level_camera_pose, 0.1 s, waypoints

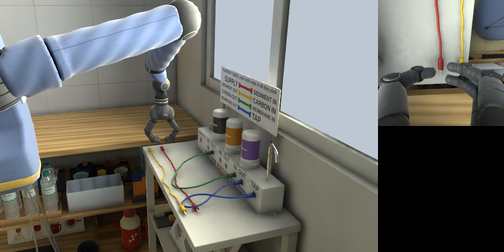R -123 596 1486, -1 100 0, -98 -1 -20, 21, tips 0 -23 158, 15 21 160, -15 21 160. Base. Camera 641, 0 33 94, 100 0 0
R469649621499600500402499480021t500500500i500500500m500500500 B500500500

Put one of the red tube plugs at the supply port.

R469656620500600500404500471021i500501500
